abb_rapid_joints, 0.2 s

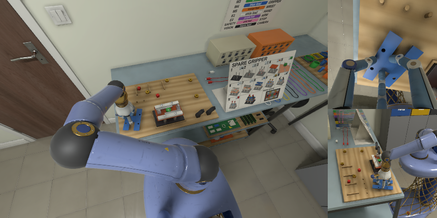R joints -80 57 -66 112 64 59 89, 428 226 43, 0 0 -100, -30 -96 0, 34, tips 0 -23 145, 23 12 147, -24 12 146. Torso joints 518. Base. Head -15 57. Camera 7 133 728, 52 -14 -84, -27 -96 0
MoveAbsJ [-79.8,57.4,-66.4,111.7,64.3,58.9,89.4], vmax, fine, tool0;
g_MoveTo 34.4;
Set_thumb [0.0,-22.9,145.0];
Set_index [22.9,12.4,146.5];
Set_middle [-23.7,12.3,146.0];
Set_torso [517.7];
Set_base [0.0,0.0,0.0];
Set_head [-15.4,57.2];

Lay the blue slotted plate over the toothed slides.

MoveAbsJ [-80.2,56.5,-67.4,111.6,63.0,59.8,90.1], vmax, fine, tool0;
g_MoveTo 19.8;
Set_thumb [0.0,-6.4,137.5];
Set_index [-4.6,-2.6,131.0];
Set_middle [1.8,-0.7,132.6];
